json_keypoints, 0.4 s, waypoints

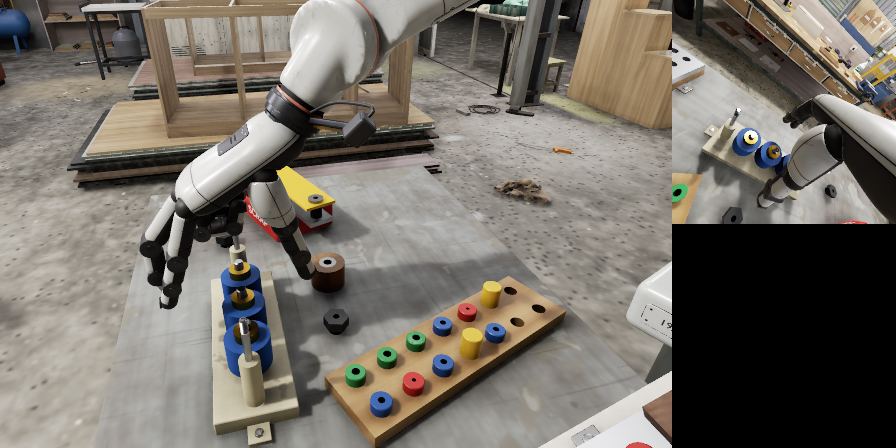R 676 -352 955, 0 0 -100, 94 -34 0, 136, tips 21 -15 175, 34 148 177, 9 148 178, -14 57 94, -30 56 84. Base. Camera 815 68 1284, -48 -71 -52, -83 56 -1
{"arm": {"points": [675.7, -351.4, 1074.8, 602.1, -325.6, 954.8, 749.3, -378.1, 954.9], "thumb": [21.5, -15.2, 175.4], "index": [33.9, 148.2, 177.2], "middle": [8.9, 148.5, 178.0], "ring": [-13.9, 56.9, 93.7], "little": [-30.5, 55.6, 84.4]}, "base": [0.0, 0.0, 0.000]}

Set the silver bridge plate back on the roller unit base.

{"arm": {"points": [644.0, -392.1, 1120.1, 582.9, -374.8, 999.9, 705.4, -410.9, 1000.3], "thumb": [21.5, 4.3, 176.7], "index": [33.8, 129.7, 178.6], "middle": [8.9, 129.2, 178.0], "ring": [-14.0, 56.9, 93.8], "little": [-30.2, 55.6, 83.7]}, "base": [0.1, -0.1, 0.000]}
